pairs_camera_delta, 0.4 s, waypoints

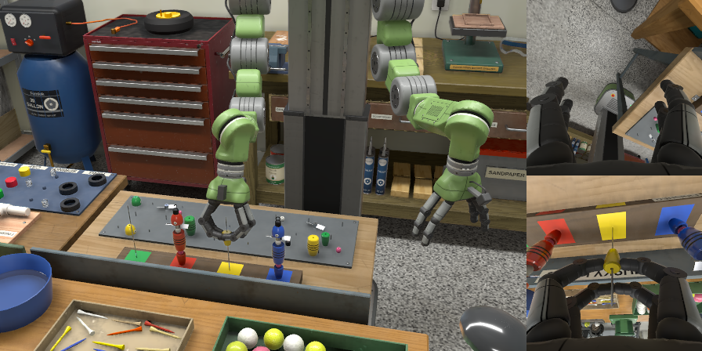R -87 147 1249, -9 98 17, 95 13 -27, 15, tips 19 -18 131, 18 14 131, -18 6 128, -18 -6 128. L 410 117 1203, 3 87 50, -95 18 -26, 126, tips 18 74 147, 18 -74 147, -18 -74 147, -18 74 147. Base. Camera 871, -2 -87 -50

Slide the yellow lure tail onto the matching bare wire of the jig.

R: position x=+2 y=+25 z=+16 rotation rx=-14.3 ry=-1.9 rz=+4.0 grip=-15 thumb thumb_x=+0 thumb_y=+5 thumb_z=-2 index index_x=+0 index_y=-10 index_z=-5 middle middle_x=+0 middle_y=-3 middle_z=-1 ring ring_x=+0 ring_y=+3 ring_z=-1 | L: position x=+0 y=+0 z=+0 | base forward=+0 left=+0 turn_left=+0.0
